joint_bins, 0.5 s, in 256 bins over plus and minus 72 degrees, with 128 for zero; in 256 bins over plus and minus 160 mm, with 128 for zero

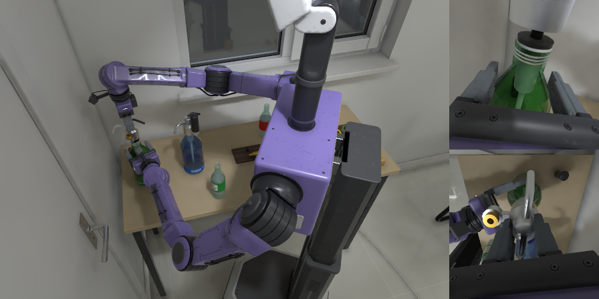R joints 86 3 114 40 -66 -127 -145, 652 -76 316, 0 0 -100, 69 -73 0, 31. L joints 38 12 121 74 -26 12 58, 655 -81 182, 77 -62 -14, -63 -78 0, 74. Torso joints 835. Base. Camera 30 630 1075, 24 -65 -72, -95 -32 -2

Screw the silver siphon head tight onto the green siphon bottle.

126 129 127 130 126 131 127 1 128 128 128 128 128 128 128 175 128 128 128 128
